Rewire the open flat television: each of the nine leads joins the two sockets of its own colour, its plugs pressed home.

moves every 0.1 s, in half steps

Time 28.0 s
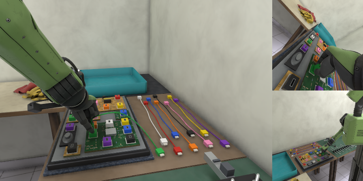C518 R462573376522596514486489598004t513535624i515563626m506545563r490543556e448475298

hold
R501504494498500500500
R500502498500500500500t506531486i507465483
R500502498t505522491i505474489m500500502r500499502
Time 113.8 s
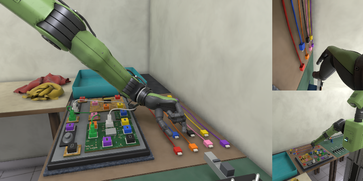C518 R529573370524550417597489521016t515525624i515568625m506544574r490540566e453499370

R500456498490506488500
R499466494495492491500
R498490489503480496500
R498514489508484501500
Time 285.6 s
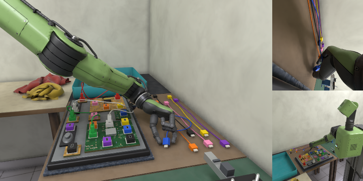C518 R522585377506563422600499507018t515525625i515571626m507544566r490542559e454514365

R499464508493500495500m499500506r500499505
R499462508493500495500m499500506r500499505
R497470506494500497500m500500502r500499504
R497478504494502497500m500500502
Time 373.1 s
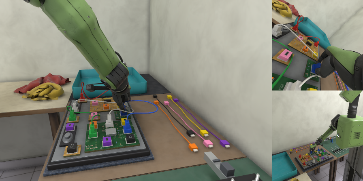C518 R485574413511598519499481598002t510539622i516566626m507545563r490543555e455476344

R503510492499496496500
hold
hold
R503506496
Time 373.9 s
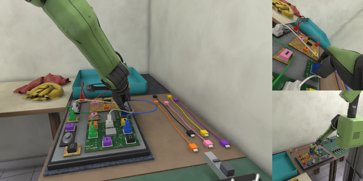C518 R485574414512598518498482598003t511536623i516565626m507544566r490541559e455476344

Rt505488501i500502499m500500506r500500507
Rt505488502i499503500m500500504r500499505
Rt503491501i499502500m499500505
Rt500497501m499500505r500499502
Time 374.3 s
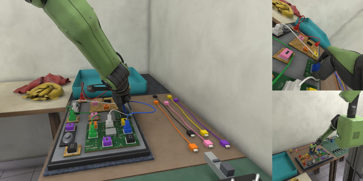C518 R485575413512598519497482598017t516524625i515569626m506543573r490540566e455476344

R498496500497498495500t499500500m499501506
R500482510483486481500i499499500m500501504
R501466518471478467500t500506500i500499500m500501501
R500466514476482477500t500506500m500500498
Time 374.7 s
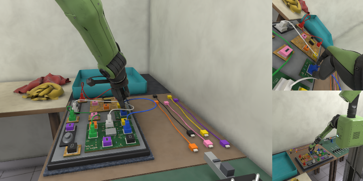C518 R485571415524597509487494599016t515525625i515569626m506544577r490540566e460469346

R499476506488492498500t499509500
R500488500t500505500
R500494498499500504500t500505500m500500499
R500500498t501507498i501492499
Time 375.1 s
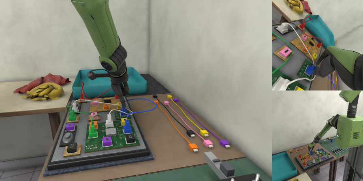C518 R485568415524597505484499599007t515534625i515568626m506544575r490540566e464463349

R498502500500500498500t502522491i503476492m500500497r500500497
R498504500t500502500i500493500m500499500r499500500
R498504498t499496502r500500501
R498506498502500498500t500503499i501497499m500500501r500500501
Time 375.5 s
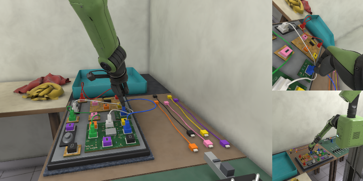C518 R485568415525597505484499599000t515540623i516559625m506543574r490540566e463463348

R499508494t503522490i504477490m500500497r500500497
R501510494500500498500t506534481i507467481r500500497
R503510496t505531483i505470483m500500497r500500497
R504510490t505528484m500500497r500500497
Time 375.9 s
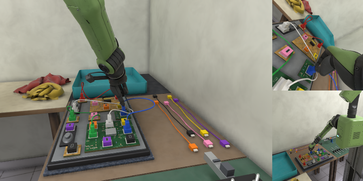C518 R485569415526596506483498599000t513545622i517555624m506543571r490540563e462465348

R506510487t506525487i505474486m500500497
R506510489498502500500t505522489i504476488m500500497r500500497
R506510491t504518492i503480491m500500497r500501497
Rt504513495i503484494m500500497
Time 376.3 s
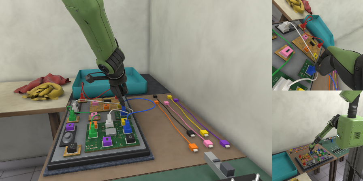C518 R485569415526596507483498599000t514545622i518555624m506543567r490541559e462466347

Rt503511496i501487495m500500497r500501498
Rt503512495i501486494r500501498
Rt503509497i501488496m500501498
Rt503507498i501491497r500501499
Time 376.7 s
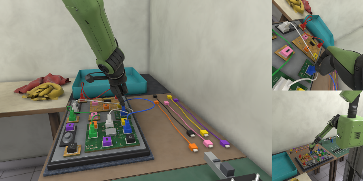C518 R485569415526596506483498599000t514545622i518555625m506544564r490542557e462465347

R504510490t502506498i500492497r500501499
R503508492t503500499i500497498m500500502r500500501
R503504496498500502500t503489502i499506500m500499505r500499505
R502500498t503481502i499512501m500499509r500498509
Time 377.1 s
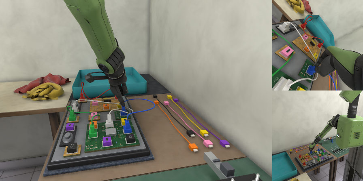C518 R484569415526596506483499599000t512543622i517556624m506544566r490542558e462465348

R500496500498496502500t503481503i498513502r500498508
R503486496494486499500t503481503i499508501m500500505
R505474497490474498500t501492501
R502470498486470498500t500499500
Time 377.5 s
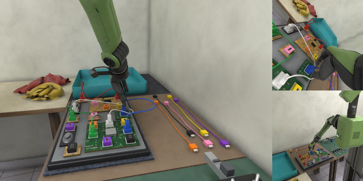C518 R485565414526597504471504595018t516523625i515568626m506543574r490540566e466459351

R498476502485472495500
R495480503483472495500t499502500
R493484503483474495500
R495492503486486489500
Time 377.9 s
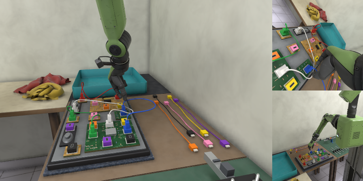C518 R485562415529596498454515588016t515525625i515568626m506543574r490540566e471448362

R502498502489496482500
R504498503490502476500
R506496501490504476500
R506494499492506476500
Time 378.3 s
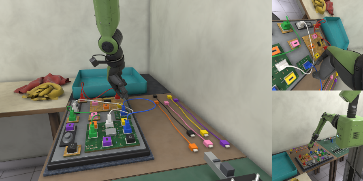C518 R486561415545589490459531586016t515525625i515568626m506543574r490540566e472445368

R505494497494508475500
R505490497494510475500
R505486493494512475500
R508484491494512475500
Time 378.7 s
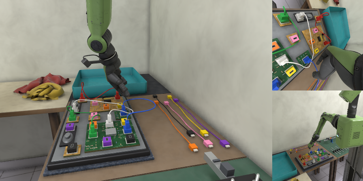C518 R488558414558579483470540587016t515525625i515568626m506543574r490540566e472444369

R510480490494512475500
R510476488495512473500
R511472484495512471500
R523460474492516462500
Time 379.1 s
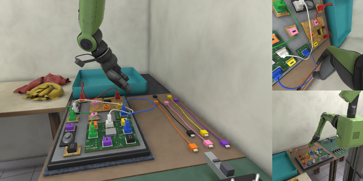C518 R491553411571566475487548587016t515525625i515568626m506543574r490540566e472444369

R539448462490520456500
R565450455488520453500e499502494
R590458451487520457500e496512477
R602462449490522462500
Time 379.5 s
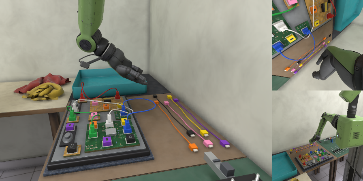C518 R507541400584534457520554582016t515525625i515568626m506543574r490540566e472445367

R604458453494524464500
R598454464508534465500
R592450475522544465500
R576454481532550469500
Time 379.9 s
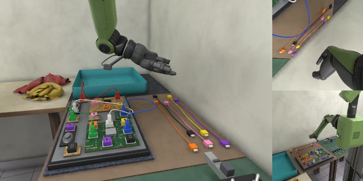C518 R528531391575519436554538575016t515525625i515568626m506543574r490540566e470451360

R562462482533552473500
R554470483534556478500
R547478484534556480500
R537486484531556485500
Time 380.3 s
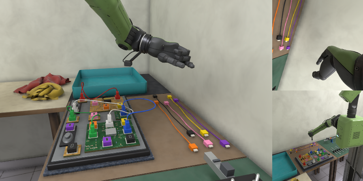C518 R537526387551526418582513555016t515525625i515568626m506543574r490540566e466466360

R529490485530558489500
R527494486532560493500
R533492484531558495500
R543488473531552497500
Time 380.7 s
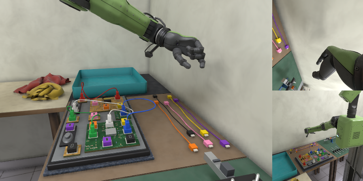C518 R543526383509547412599500510016t515525625i515568626m506543574r490540566e464475374

R551484464531542497500
R553480463523520496500
R551478466511500494500
R532484479503492494500
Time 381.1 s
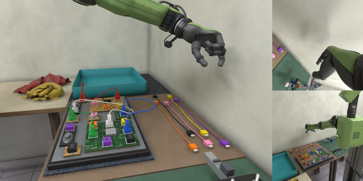C518 R553522376499559419600497497016t515525625i515568626m506543574r490540566e466471384

hold
hold
hold
hold
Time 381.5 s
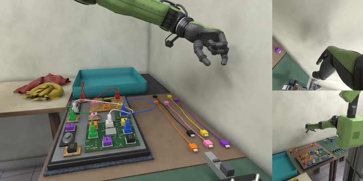C518 R554522376501559419600496498016t515525625i515568626m506543574r490540566e466471383

R500506500e500508498
R500518500e500520498
R500532500e500534498
R500542500e500542498
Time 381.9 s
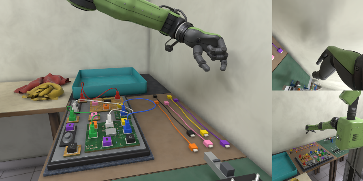C518 R554527376501559419600496499016t515525625i515568626m506543574r490540566e466474383

R500552500e498546498
R500554500e498548498
R500546500e500546498
R500544502e500544498
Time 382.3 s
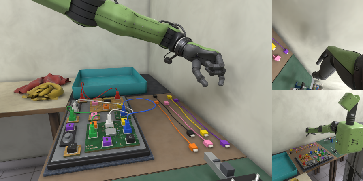C518 R554538376502559419600496499016t515525625i515568626m506543574r490540566e466485383

R500546502e500544498
R500544500e500544498
R502544500e500544498
R502546500e500544500
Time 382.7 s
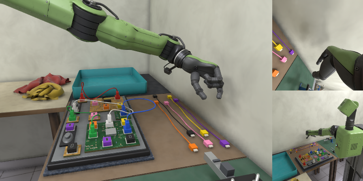C518 R554548376502559419600496499016t515525625i515568626m506543574r490540566e466495383

R500546500e500546498
R500544502e500544498
R500540502e500544498
R500532500e502540498
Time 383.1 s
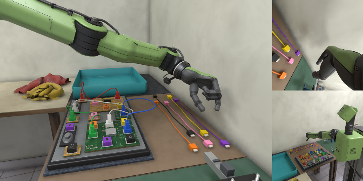C518 R554557376501559419600496499016t515525625i515568626m506543574r490540566e466505383

R500520500e502526498
Re500510498
hold
hold
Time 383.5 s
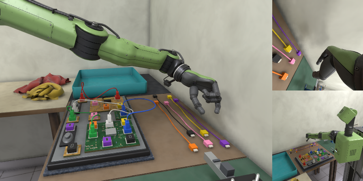C518 R554559376501559419600496499016t515525625i515568626m506543574r490540566e466508383

hold
hold
R500514500500496500500
R500532500502492502500
R500554500501484504500
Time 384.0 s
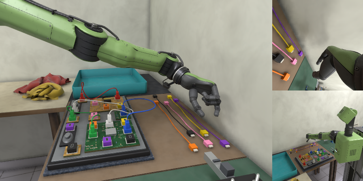C518 R554562376503559419600497502016t515525625i515568626m506543574r490540566e465509383

R500566502499478506500
R498560500499478504500
R498542500500484502500
R498524500500490502500
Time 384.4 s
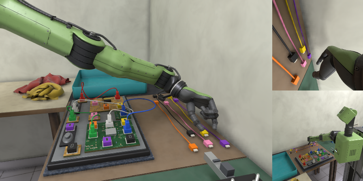C518 R554574376513559420599500516016t515525625i515568626m506543574r490540566e463514381

R498514502500494502500
R502506502
hold
R500500500
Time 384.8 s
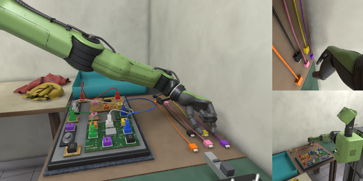C518 R554577376515559421598501519016t515525625i515568626m506543574r490540566e463515380

hold
hold
hold
hold
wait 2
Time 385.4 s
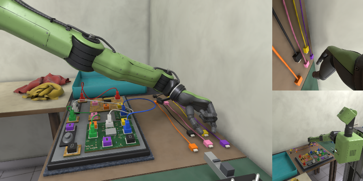C518 R554576376515559421598501519016t515525625i515568626m506543574r490540566e463515380

R492506497498498498500
R487514496496496497500
R479524492498496500500
R475528494500498500500
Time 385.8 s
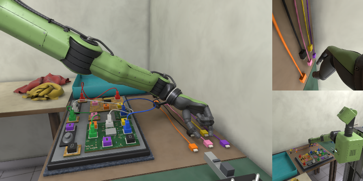C518 R552579375517558420598500521016t515525625i515568626m506543574r490540566e462517377

R467524494496500497500
R459516491493502495500
R463508491493502495500
R471506493497502495500
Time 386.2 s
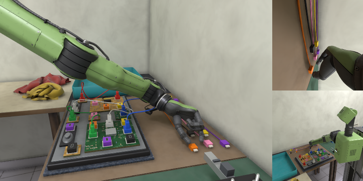C518 R543583373518554418598498520016t515525625i515568626m506543574r490540566e460518370

R482514497500500498500
R492520499502500502500
R498520500503500505500
R500514500
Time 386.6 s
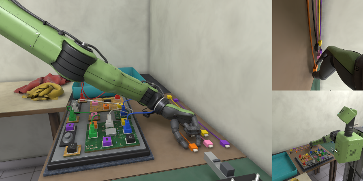C518 R542587373518556419598499520016t515525625i515568626m506543574r490540566e459519369

hold
hold
Rt500505500i499495500
Rt500509500i500491500
Rt501507499i501494499
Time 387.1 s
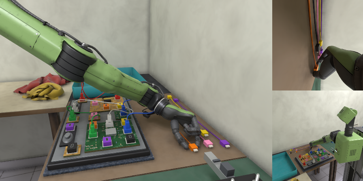C518 R542587373517556419598499520010t515529625i515564626m506543574r490540566e459520369

R500500500t500503500i500496500
Rt501505498i501494498
Rt501512496i502487496m500500497r500501498
Rt502519494i503481493r500500497
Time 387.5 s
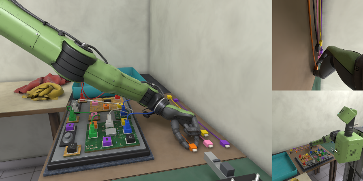C518 R542587373517556419598499520006t515531624i516562625m506543573r490540565e459520369

Rt502519494m500500497r500500497
Rm500500497r500500497
Rm500500497r500500497
Rm500500497
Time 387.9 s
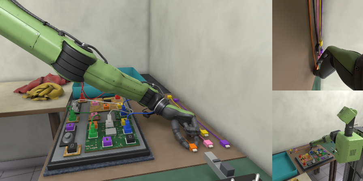C518 R542587373517556419598499520006t515532624i515561625m506544569r490540561e459520369

Rm500500497r500501497
hold
Rm500500497r500501497
R496494497496500497500
R492486490495502495500m500500497r500501498
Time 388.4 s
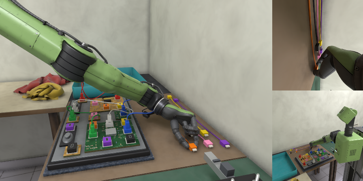C518 R541587372518555419598499520006t515532624i515561625m507544565r490542557e459520368

R487482483493502493500
R485480479491502492500
R488474488489500492500m500501499r500501499
R493466503491498494500
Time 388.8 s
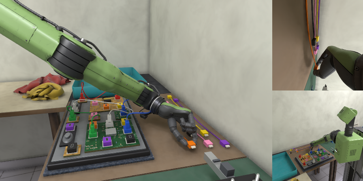C518 R539581369521549415598494520006t515532624i515561625m507544563r490543556e460517363

R496466510491498494500
R496470510493498495500
R499480506
R500492502498500500500
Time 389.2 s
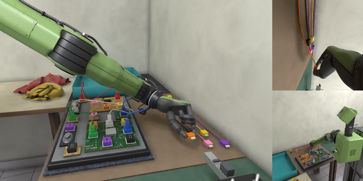C518 R539576371523545414597492522006t515532624i515561625m507545563r490543555e461514362

hold
hold
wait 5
R500498500
R500490500e500490500
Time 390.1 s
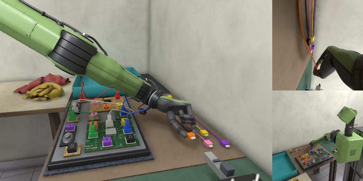C518 R539576371523544413597492521006t515532624i515561625m507545563r490543555e461514362

R500476500e500478500
R500464500e500464500
R498454500e500458498
R498446500e502452498
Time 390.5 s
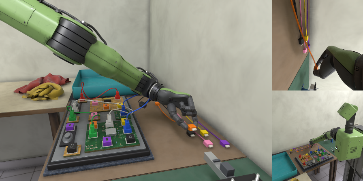C518 R539567371523544413597492521006t515532624i515561625m507545563r490543555e461507362

R498442500e502450498
R498448500e502452498
R498450498e500454500
R498452498e500456500
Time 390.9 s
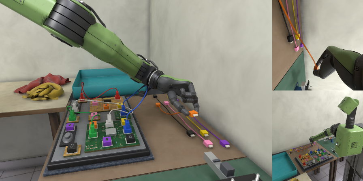C518 R539556371523543413597492521006t515532624i515561625m507545563r490543555e462496362

R500450498e500454500
R498452500e500456500
R498452500e500454500
R498454500e500456500
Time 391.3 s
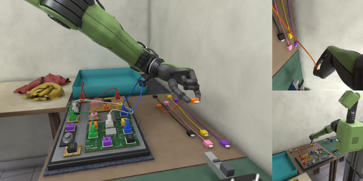C518 R539546371523543413597492521006t515532624i515561625m507545563r490543555e462486362

R498452498e500454500
R498454498e500456500
R498452498e500456500
R498454500e500456500
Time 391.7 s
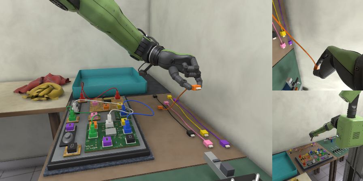C518 R539536371523543413597492521006t515532624i515561625m507545563r490543555e462476362

R498458500e500458500
R498468500e498464500
R500482500
R500494500
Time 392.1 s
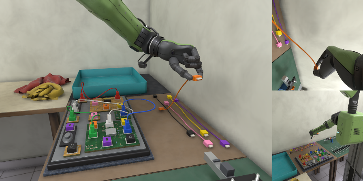C518 R539531371523544413597492522006t515532624i515561625m507545563r490543555e461469362

hold
hold
hold
hold
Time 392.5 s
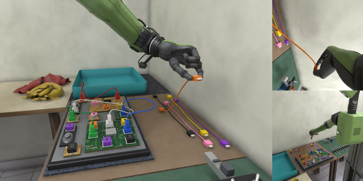C518 R539531371523544413597492522006t515532624i515561625m507545563r490543555e461469362

B500500497
B500500486
B500500473
R501500496 B500500468
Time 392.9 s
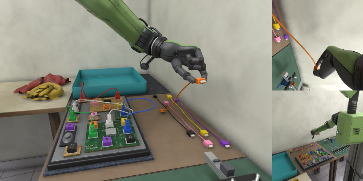C518 R539531361518544412598492516006t515532624i515561625m507545563r490543555e461469358

B500500477
hold
R497498506
hold
